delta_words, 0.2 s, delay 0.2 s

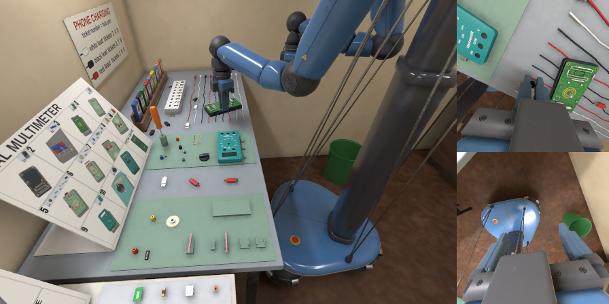R 255 410 975, 0 100 1, 36 -1 93, 94. L -35 442 800, 0 100 0, -43 1 90, 11. Base. Camera 509, -3 65 76, 100 4 0

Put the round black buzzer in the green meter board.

R right 0 L right 16 down 14 away 83 tipaway 0 close 3 B500500500
